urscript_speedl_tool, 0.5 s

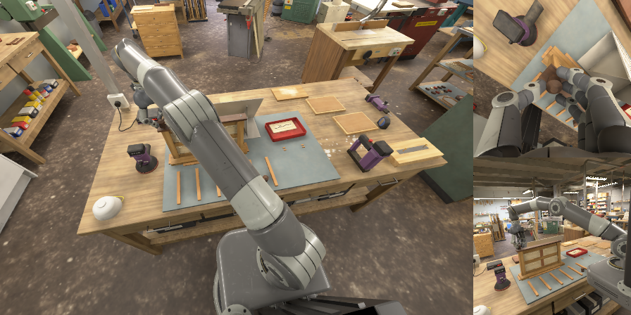R -349 547 614, 0 100 0, 63 0 78, 27, tips 0 -23 176, 30 16 177, 0 28 178, -30 18 177. Base. Head -11 53. Camera 847, 0 80 60, 100 0 0

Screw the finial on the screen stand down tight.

speedl(in_tool([0.005, 0.002, 0.001, 0.01, -0.01, 1.99]), a=5)
rq_move(234)
set_thumb([0.000, 0.004, 0.000])
set_index([0.000, -0.003, 0.000])
set_middle([0.000, -0.003, 0.000])
set_ring([0.000, -0.003, 0.000])
set_base([0.000, 0.000, 0.000])
set_head([0.00, 0.00])
